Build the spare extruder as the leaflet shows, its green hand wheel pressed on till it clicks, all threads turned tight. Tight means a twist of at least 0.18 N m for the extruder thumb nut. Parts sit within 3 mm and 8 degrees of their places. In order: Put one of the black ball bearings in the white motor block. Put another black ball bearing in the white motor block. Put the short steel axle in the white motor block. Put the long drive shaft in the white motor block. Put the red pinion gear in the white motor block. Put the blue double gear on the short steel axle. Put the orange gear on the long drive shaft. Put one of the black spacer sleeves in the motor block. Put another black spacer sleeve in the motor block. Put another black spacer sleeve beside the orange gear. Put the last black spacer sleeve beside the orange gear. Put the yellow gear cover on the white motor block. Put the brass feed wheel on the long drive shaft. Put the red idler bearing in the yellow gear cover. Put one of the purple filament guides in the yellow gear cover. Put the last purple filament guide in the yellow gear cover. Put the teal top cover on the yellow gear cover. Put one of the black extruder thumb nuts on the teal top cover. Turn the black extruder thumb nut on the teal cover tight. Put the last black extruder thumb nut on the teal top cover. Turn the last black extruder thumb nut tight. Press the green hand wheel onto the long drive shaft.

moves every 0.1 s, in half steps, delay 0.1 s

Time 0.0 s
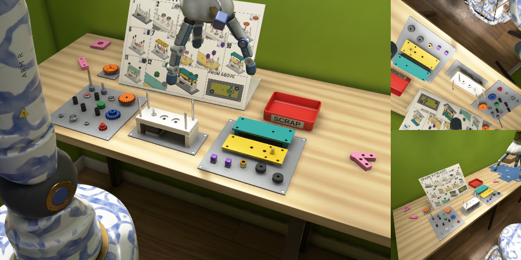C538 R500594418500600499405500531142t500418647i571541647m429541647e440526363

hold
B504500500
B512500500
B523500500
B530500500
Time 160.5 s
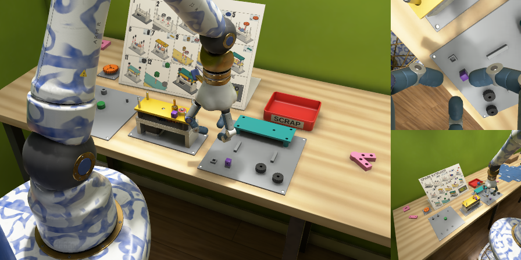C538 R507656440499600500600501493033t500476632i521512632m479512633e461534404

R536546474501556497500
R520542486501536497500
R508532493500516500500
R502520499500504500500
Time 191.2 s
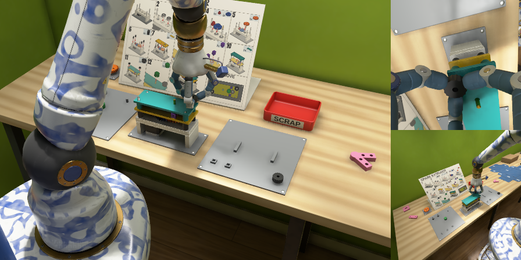C538 R492648465500600501404500472020t500481632i515508631m485508631e471537402

R500500500501608502500
R502502499501610502500
R502502499500608500500
R500500500500608500500
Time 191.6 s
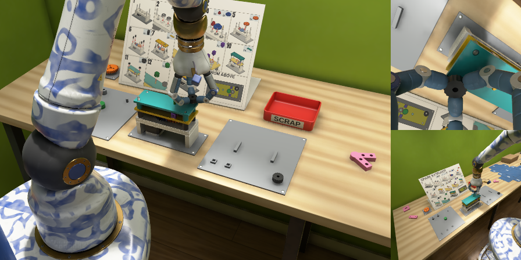C538 R492648465500600501412500547020t500482631i515509631m485508631e467536404

R499500498501610502500
R499500498501608502500
R499502498499608503500
R499502498499608503500
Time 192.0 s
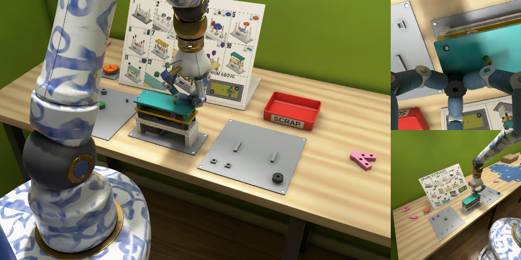C538 R492648465500600500470500595020t500482631i515509632m485508631e464536405

R499502498501610502500
R499502498500608500500
R499502498501608502500
R497502499501608502500
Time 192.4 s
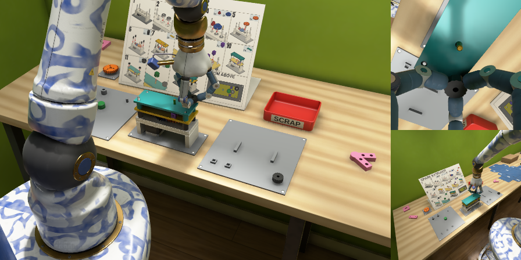C538 R492648465500600500546500589020t500482631i516509632m485508631e461536407

R497502499501608502500
R497502499499608503500
R497502499499608503500
R497502499499608503500
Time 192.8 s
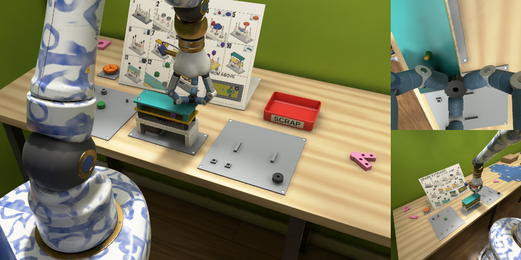C538 R492648465500600500595500531020t500482631i516509632m485509631e457536409

R497502499500610500500
R498502501500608500500
R498502501501610502500
R498502501501608502500i489494493m510493493
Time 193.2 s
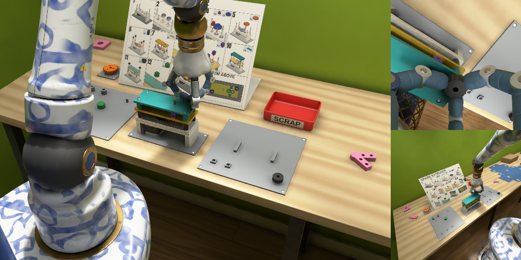C538 R492648465500600500589500455020t500482631i516509632m485508631e454536411

R497502502501608502500
R497502502499608503500
R498502501499608503500
R498502501498608501500
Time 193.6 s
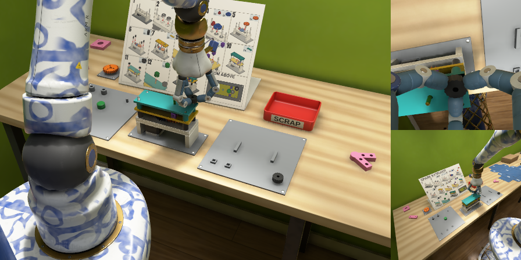C538 R492648465499600500532500405020t500482631i515509632m485508631e451537413

R498502501500602500500
R498502501500566500500
R498502501500526500500
hold
